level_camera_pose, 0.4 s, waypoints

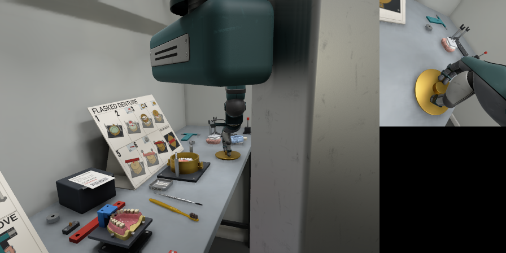R 149 339 1007, 2 100 0, 1 0 100, 39, tips 15 20 125, 23 74 125, 6 74 126. Base. Camera 364, -1 22 98, 100 4 0
R537585502502600500501500600039t500500500i500500500m500500500 B500500500

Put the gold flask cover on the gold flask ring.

R537585502502600500501500600026t500507500i500494500m500493500
